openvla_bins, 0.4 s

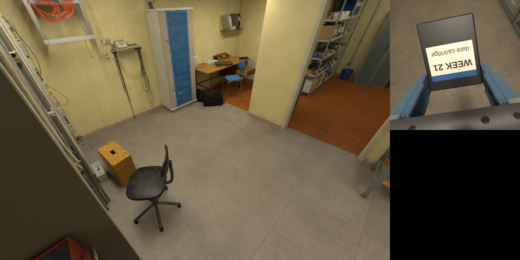R -1604 937 90, -29 34 89, 84 -35 41, 79. Base. Camera 1330, -5 -81 -59

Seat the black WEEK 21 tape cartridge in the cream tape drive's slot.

128 128 128 128 128 128 188 217 124 103
